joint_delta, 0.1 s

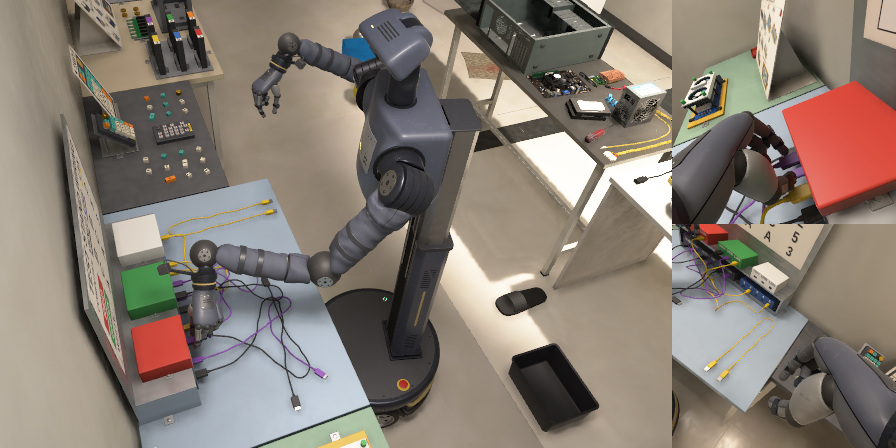R joints -23 53 41 121 87 -84 -13, 366 -397 289, -7 18 -98, 90 43 1, 12, tips 15 27 125, 15 66 126, 6 43 74, -10 40 66, -21 39 59. L joints 29 0 -5 76 -42 -100 108, 594 333 129, 30 15 -94, 29 -95 -6, 12, tips 12 -30 123, 15 -68 126, 7 -45 64, -10 -42 57, -22 -41 52. Torso joints 819. Base. Camera 389 1132 1423, -12 -66 -74, -99 12 5

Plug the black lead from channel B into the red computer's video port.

R500500501501500500500499t500500500i499500500m500501500r500500500l500500500 L487511486543513481480508t502506501i500498500m499500506r500502505l501502504 B500500500
